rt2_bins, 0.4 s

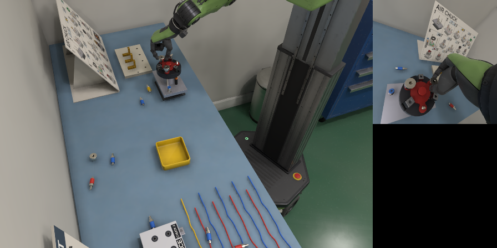R 393 -371 150, 2 1 -100, 57 -82 0, 9, tips 13 30 125, 17 64 125, 6 45 69, -10 42 62. Base. Camera 1021 448 927, -45 -48 -76, -73 68 1

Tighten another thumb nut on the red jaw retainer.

0 128 128 128 128 128 128 211 126 115 130 128 140 130 128 128 128 128 128 128 128 128 128
